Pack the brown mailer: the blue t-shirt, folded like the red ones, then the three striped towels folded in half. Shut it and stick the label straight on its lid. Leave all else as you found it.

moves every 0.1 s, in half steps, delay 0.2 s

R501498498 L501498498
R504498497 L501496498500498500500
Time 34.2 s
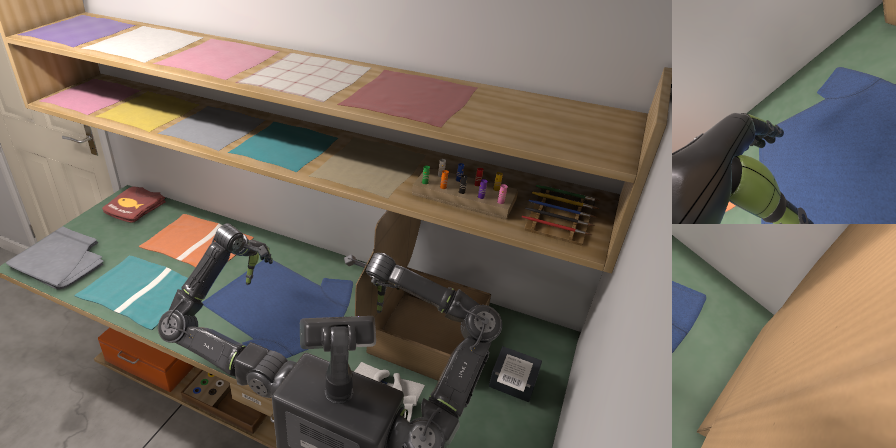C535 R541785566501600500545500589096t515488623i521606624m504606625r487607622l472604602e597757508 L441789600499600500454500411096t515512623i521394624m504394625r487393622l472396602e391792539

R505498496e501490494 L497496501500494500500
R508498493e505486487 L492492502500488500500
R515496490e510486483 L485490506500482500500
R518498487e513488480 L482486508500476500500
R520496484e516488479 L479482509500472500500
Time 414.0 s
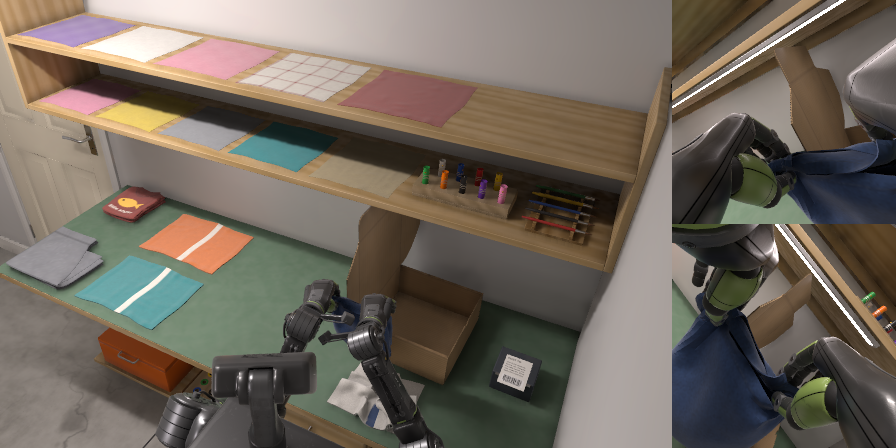C535 R535756515527581552501446584003t516542622i522559625m504561625r487556622l472557609e561788434 L509757528527581552496555417005t515460623i521440625m504441625r487445622l473444609e466801470

B500459500
B500464500
B500470500
B500475500
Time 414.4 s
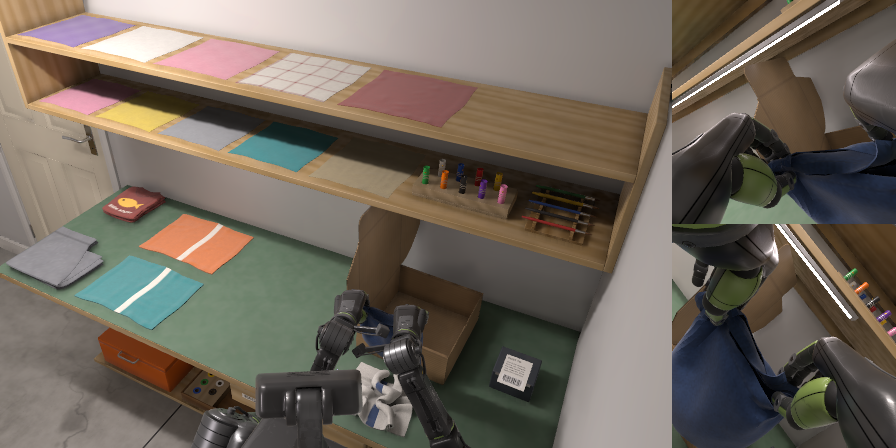C535 R552756506527581552501446584003t516542622i522559625m504561625r487556622l472557609e577788425 L526757519527581552496555417005t515460623i521440625m504441625r487445622l473444609e483801462

B500481500
B500488500
B500494500
B503498500
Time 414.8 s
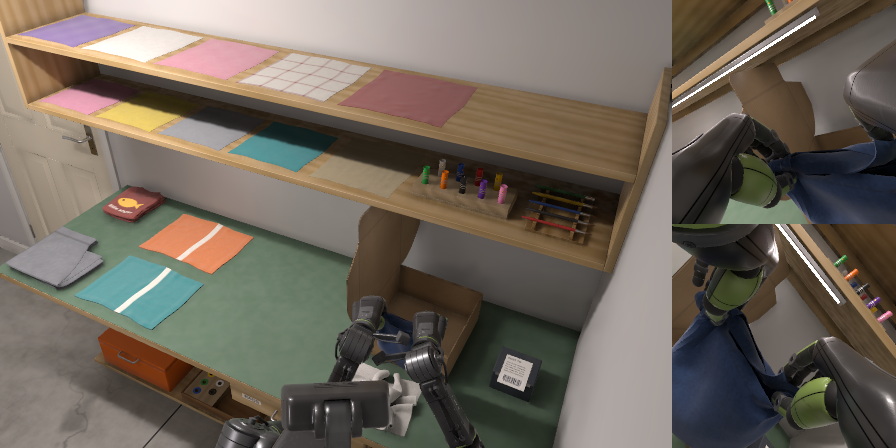C535 R561756501527581552501446584003t516542622i522559625m504561625r487556622l472557609e585788421 L535757515527581552496555417005t515460623i521440625m504441625r487445622l473444609e490801458

B511500500
B522500500
B532500500
B540500500
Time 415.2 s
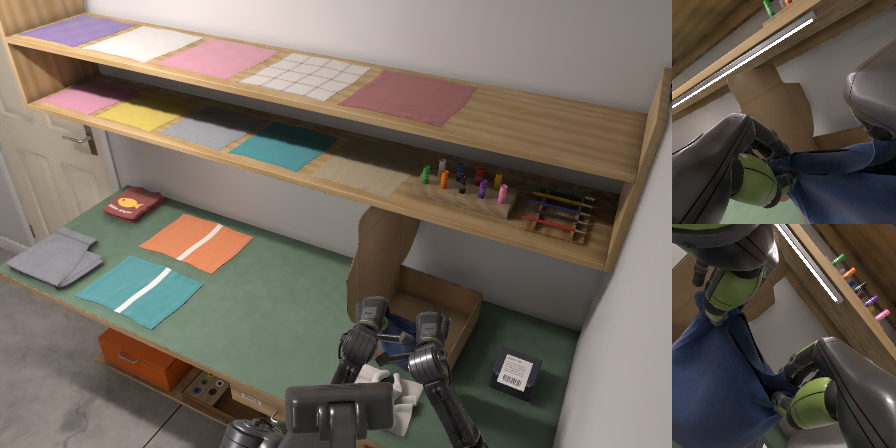C535 R562756503527581552501445584003t516542622i522559625m504561625r487556622l472557609e587788425 L536757516527581553496555417005t515460623i521440625m504441625r487445622l473444609e493801462

B546500500
B550500500
B552500500
B550500500
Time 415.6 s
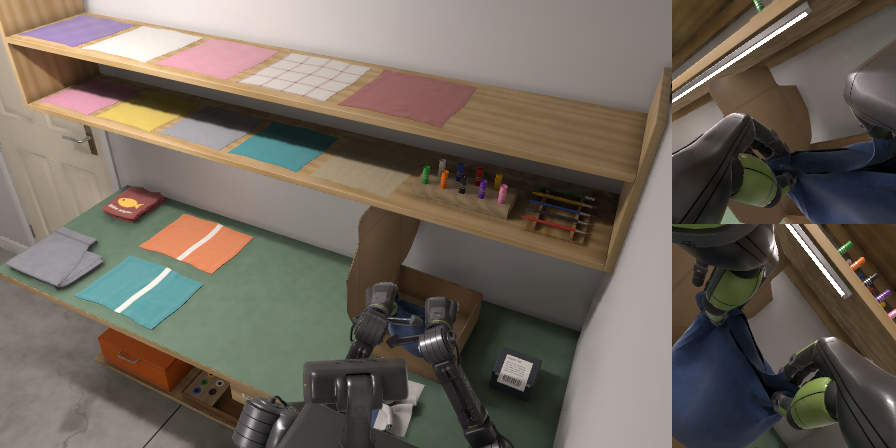C535 R571757520527581552501446584003t516542622i522559625m504561625r487556622l472557609e596788442 L545757533527581552496555417005t515460623i521440625m504441625r487445622l473444609e501801479

B547500500
B541500500
B533500500
B523500500
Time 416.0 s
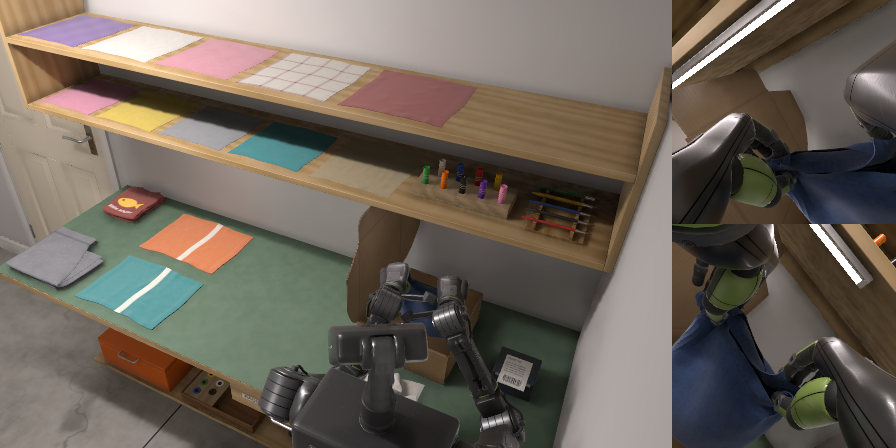C535 R581757539527581552501446584003t516542622i522559625m504561625r487556622l472557609e605788461 L555757553527581552496555417005t515460623i521440625m504441625r487445622l473444609e511801497

B513500500
hold
hold
hold
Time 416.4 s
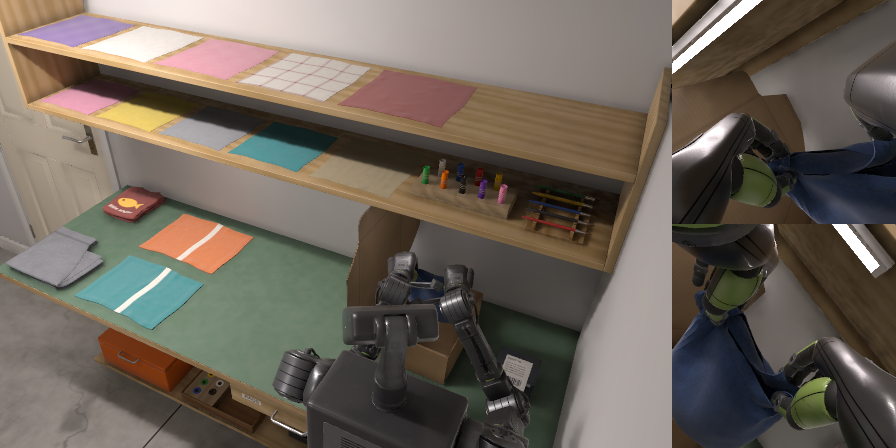C535 R585757547527581552501446584003t516542622i522559625m504561625r487556622l472557609e608788467 L558757560527581552496555417005t515460623i521440625m504441625r487445622l473444609e514801503

hold
hold
hold
hold
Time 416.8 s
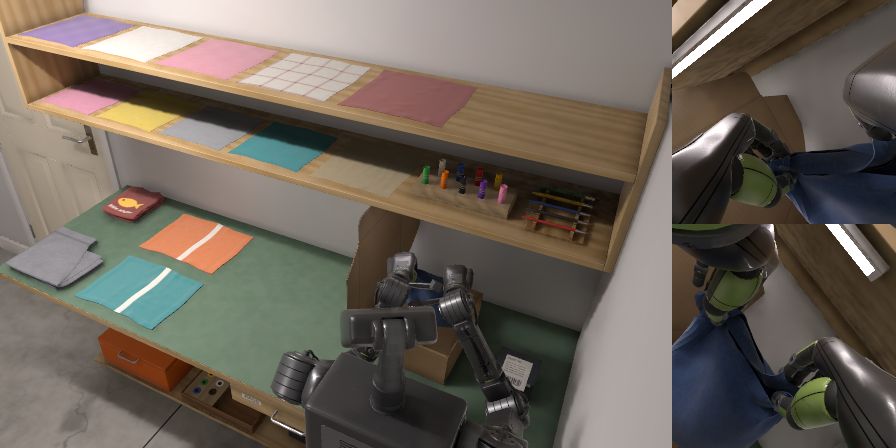C535 R584756546527581552501446584003t516542622i522559625m504561625r487556622l472557609e608788466 L558757559527581552496555417005t515460623i521440625m504441625r487445622l473444609e514801503

hold
hold
L499498497
hold
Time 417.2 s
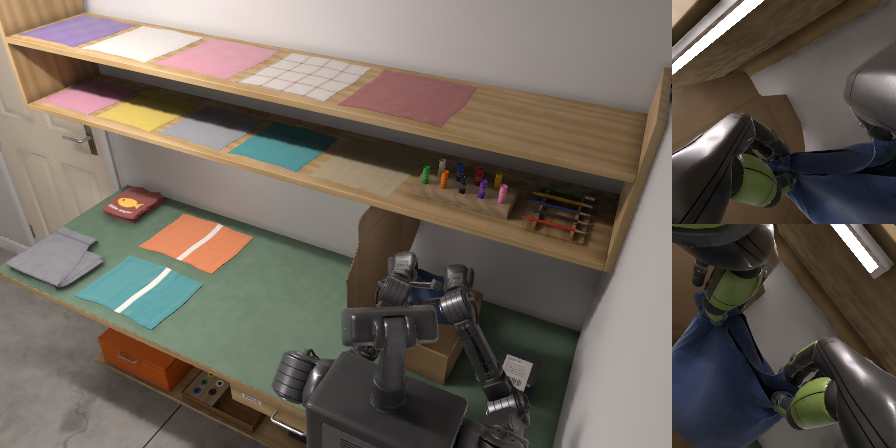C535 R585756546527581552501446584003t516542622i522559625m504561625r487556622l472557609e608788466 L558757560527581552496555417005t515460623i521440625m504441625r487445622l473444609e514801503

hold
hold
hold
hold
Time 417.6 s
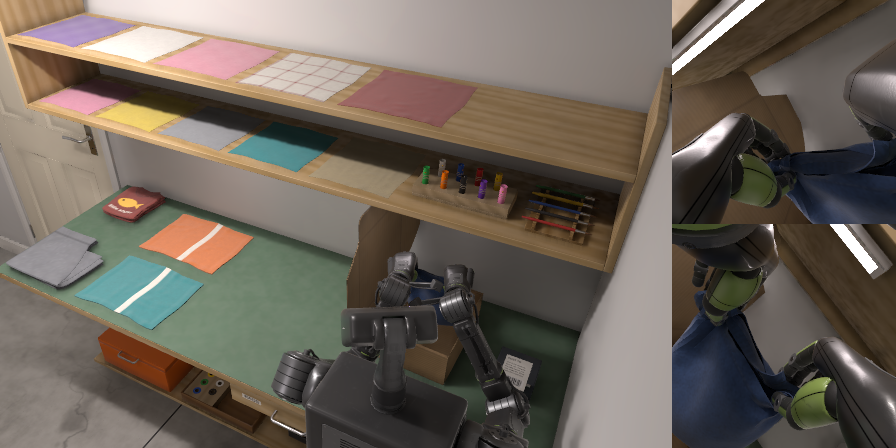C535 R585757547527581552501446584003t516542622i522559625m504561625r487556622l472557609e608788466 L558757560527581552496555417005t515460623i521440625m504441625r487445622l473444609e514801503

hold
hold
hold
hold
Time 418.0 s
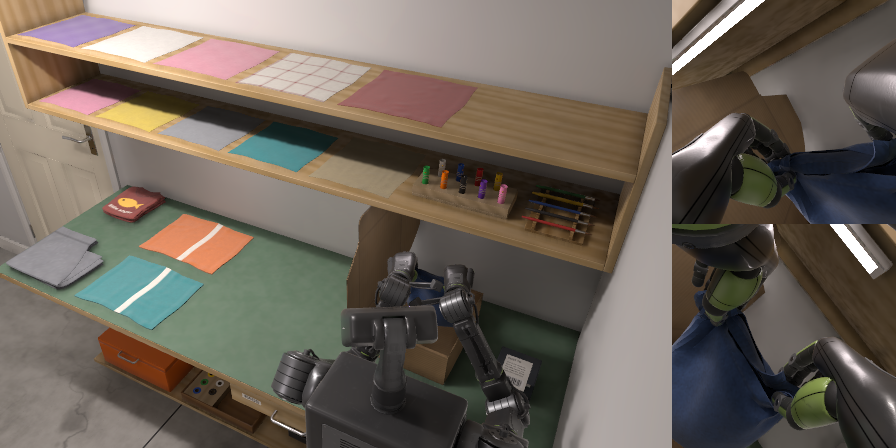C535 R585756546527581552501446584003t516542622i522559625m504561625r487556622l472557609e608788466 L558757560527581552496555417005t515460623i521440625m504441625r487445622l473444609e514801503

hold
hold
R503498504e506494501 L501498503e493496508
R503498511e514486503 L503498511e489492517
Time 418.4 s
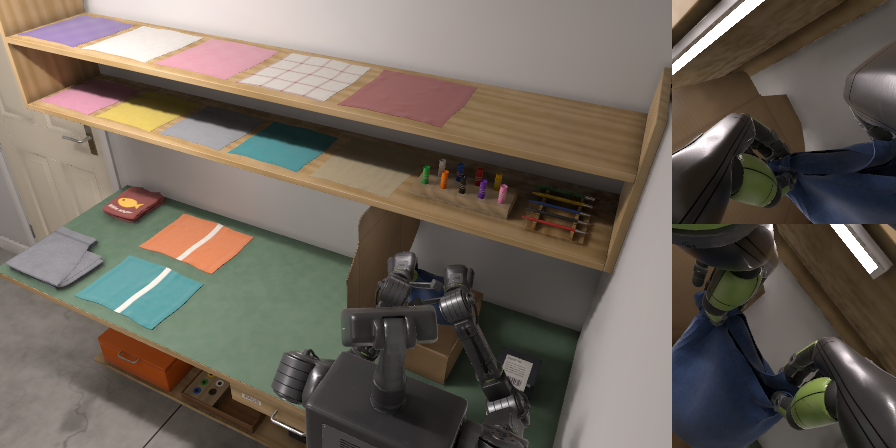C535 R585756546527581552501446584003t516542622i522559625m504561625r487556622l472557609e608788466 L558757560527581552496555417005t515460623i521440625m504441625r487445622l473444609e514801503

R507500524e522478505 L507498524e479486525
R510500535497500501500e526470507 L510498535499500502500e474480534
R512502544e526466507 L512502544e471476536
R513506546499500502500e524466506 L513504546497502501500e472476535
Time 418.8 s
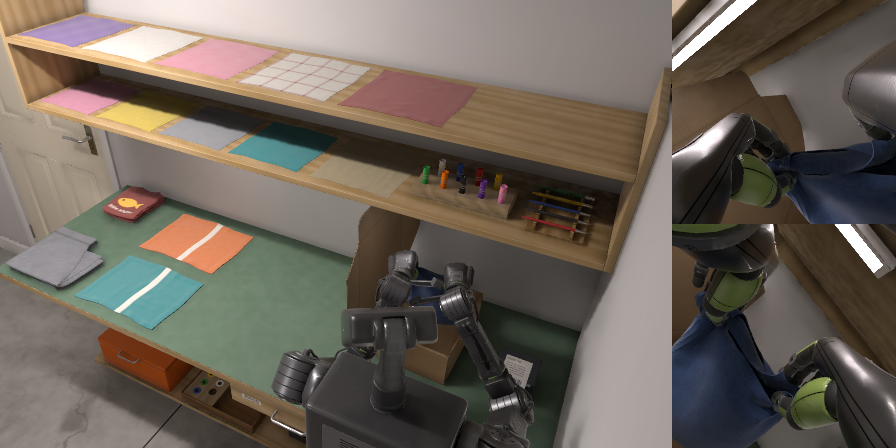C535 R586757551527581552501446584003t516542622i522559625m504561625r487556622l472557609e612784468 L559757564526581552496555416005t515460623i521440625m504441625r487445622l473444609e510798508

R513508546499500502500e521468507 L513506546e473476533
R513508546499500502500e509476509 L514506544e474476531
R514510544499500502500 L513510542499500502500e476476528
R512512541 L514510540e476474526
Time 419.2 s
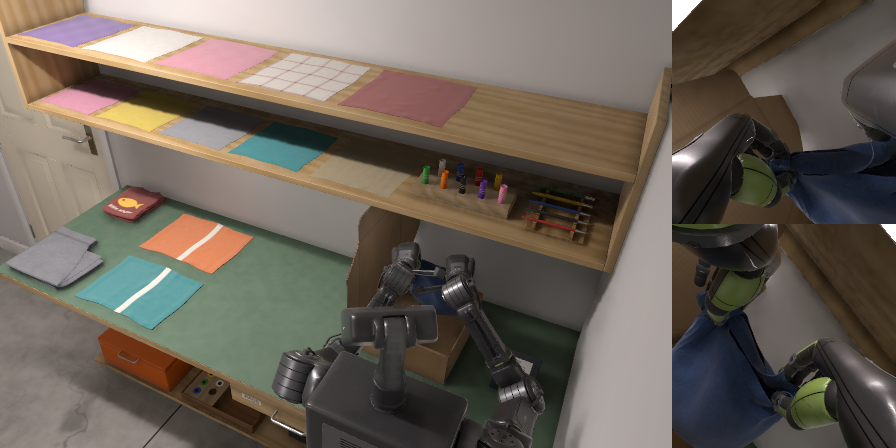C535 R589759561526583550502448585003t516542622i522559625m504561625r487556622l472557609e616777470 L562759575525583550495553415005t515460623i521440625m504441625r487445622l473444609e504793516

R514512537499500502500 L513512539497500501500e480476523
R514514537497500501500 L514514537e491482516
R513516535 L514514533497500501500
R512518532499500502500 L514516533
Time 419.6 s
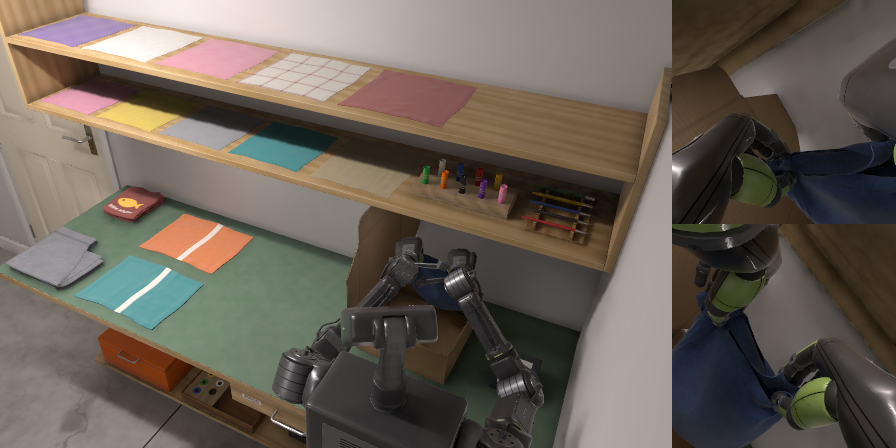C535 R591762571525584548502450586003t516542622i522559625m504561625r487556622l472557609e614775472 L565762584524584549495551414005t515461623i521440625m504441625r487445622l473444609e500788520

R513522530498500503500 L515522531497502501500e498488508
R513526530496498503500 L514526528e489484512
R514532528 L511530529497500501500e493488508
R512534527497500501500 L511534529497500501500
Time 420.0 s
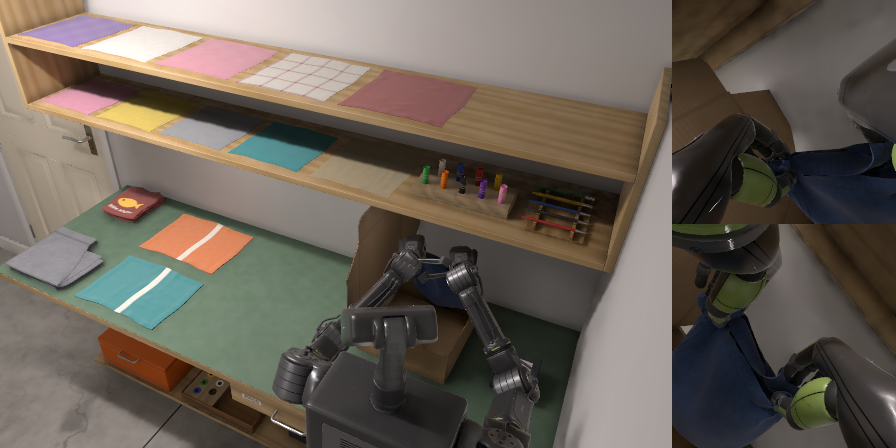C535 R594767579524585546503452588003t516542622i522559625m504561625r487556622l472557609e612773473 L568767592524585546494549413005t515461623i521440625m504441625r487445622l473444609e499785522

R512540527 L515538527496500503500
R511540525499500502500e493492508 L514542524
R512544523496500503500e502484505 L512542523499500502500
R513544521e501482507 L511546522497500501500
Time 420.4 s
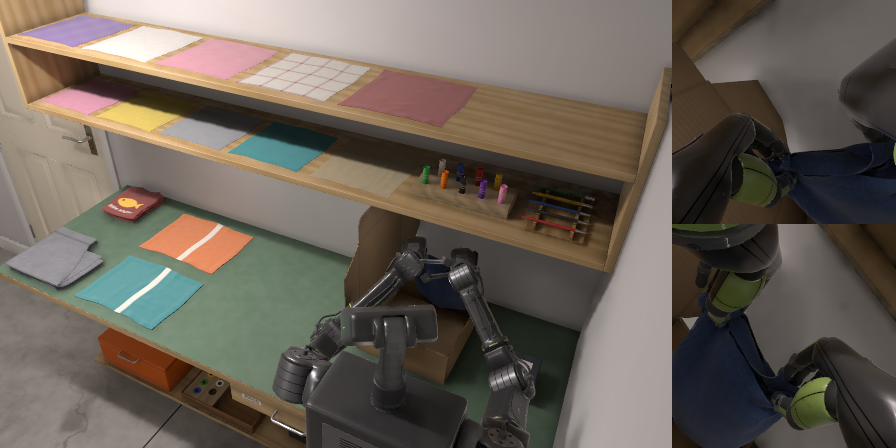C535 R596776586523587544503454589003t516542622i522559625m504561625r487556622l472557609e610773474 L570776599522587544494547412005t515461623i521440625m504441625r487445622l473444609e501785522

R511542517499500502500e499486506 L511542517497500501500
R507536513499500502500e499486506 L508536514
R505526507e499486506 L505526507499500502500
R505512503500500500500e497490505 L503514502
